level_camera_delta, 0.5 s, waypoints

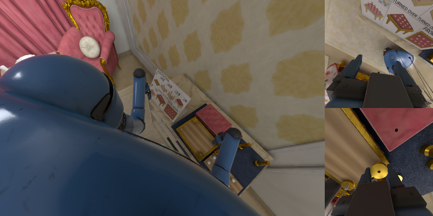R 420 853 173, 0 100 0, 99 0 14, 47. L -143 715 516, 0 100 0, 82 0 -57, 94. Base. Camera 945, 0 87 48, 100 0 0

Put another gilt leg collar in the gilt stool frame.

R500504500500500500494 L501500499 B500500500
